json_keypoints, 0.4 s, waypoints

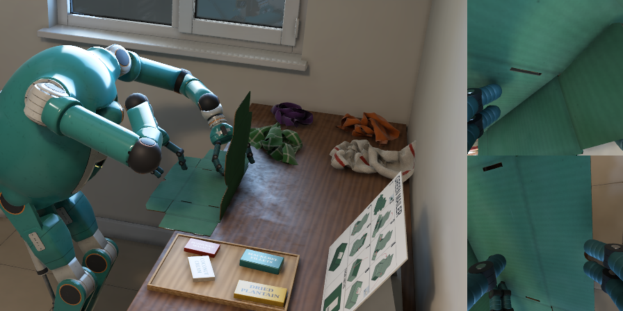R 358 -7 879, 44 12 -89, -90 12 -43, 75, tips 0 -47 146, 12 45 147, -12 45 147. L 541 135 859, 56 -46 -69, 78 57 26, 87, tips 0 54 145, 12 -49 147, -12 -52 147. Base. Camera 914 -1797 1787, -18 89 -41, 97 23 7
{"right": {"points": [305.1, -20.9, 985.4, 400.7, -12.3, 899.0, 315.5, -0.8, 858.3], "thumb": [0.0, -47.0, 146.4], "index": [11.5, 45.1, 147.0], "middle": [-11.5, 45.5, 147.2]}, "left": {"points": [473.0, 189.4, 941.5, 582.6, 165.2, 873.1, 499.0, 104.3, 844.8], "thumb": [0.0, 53.8, 145.3], "index": [11.5, -49.3, 147.0], "middle": [-11.5, -51.7, 146.8]}, "base": [0.0, 0.0, 0.000]}

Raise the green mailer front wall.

{"right": {"points": [300.0, -0.1, 942.7, 402.1, 0.3, 861.2, 310.7, 0.7, 812.5], "thumb": [0.0, -50.7, 145.7], "index": [11.5, 49.9, 147.0], "middle": [-11.5, 49.6, 146.2]}, "left": {"points": [473.1, 187.4, 927.4, 586.4, 168.3, 860.3, 497.5, 102.7, 827.6], "thumb": [0.0, 53.4, 145.4], "index": [11.5, -66.3, 146.0], "middle": [-11.5, -52.0, 146.8]}, "base": [0.0, -0.1, 0.000]}
